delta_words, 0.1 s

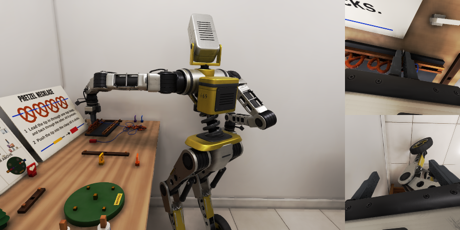R 398 547 1194, 1 100 1, 27 0 -96, 110. L -482 395 1135, 0 100 0, 5 0 100, 7. Base. Camera 1208, 1 27 96, 100 -4 0

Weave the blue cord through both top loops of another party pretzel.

R right 0 L left 5 up 1 tipleft 2 close 6 B500500500
